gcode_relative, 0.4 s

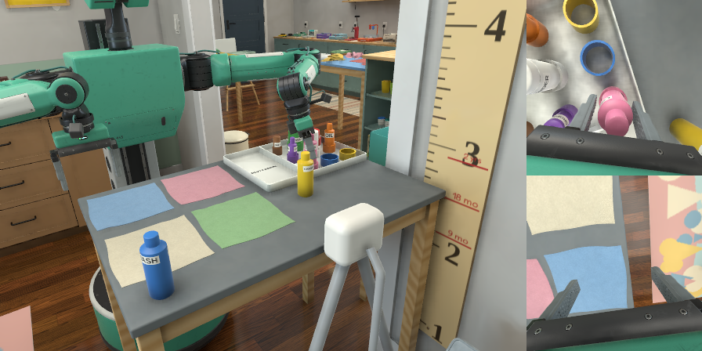R 450 -219 131, 0 0 -100, 0 -100 0, 110. L 527 394 67, 13 22 -97, 87 -50 0, 53. Base. Camera 1374 -317 489, -77 49 -41, 55 83 -5

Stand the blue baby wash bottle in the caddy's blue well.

T2 G91 G1 X-0.5 Y-0.1 Z17.6
